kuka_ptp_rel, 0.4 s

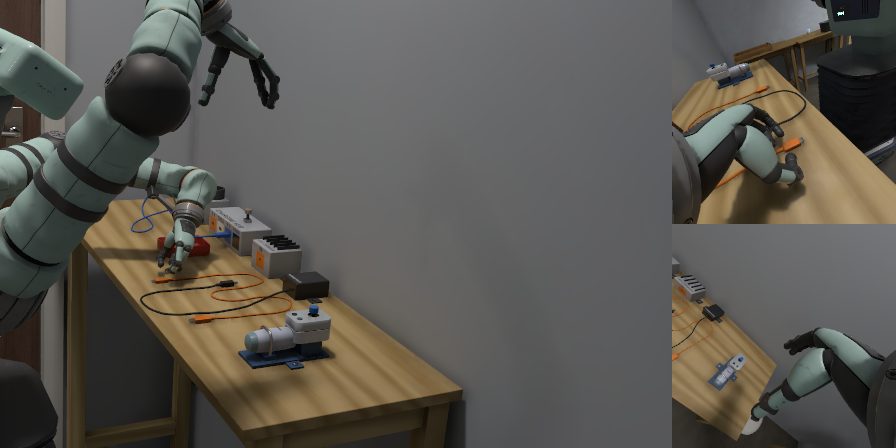R joints 162 61 -90 86 -110 119 -161, 456 -100 428, 0 0 -100, 100 0 0, 81, tips 13 -10 103, 18 89 104, 3 90 105. L joints 89 75 -82 73 -72 111 78, 493 307 19, -50 -1 -87, -3 100 0, 17, tips 13 -19 91, 14 -60 92, 5 -36 62. Torso joints 143. Base. Camera -43 -1273 614, 49 83 -27, 87 -48 9

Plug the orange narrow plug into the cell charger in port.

L: PTP_REL {A1 -2.32, A2 -0.31, A3 0.75, A4 2.80, A5 1.33, A6 -4.57, A7 2.81}
L: GRIP(16.9)
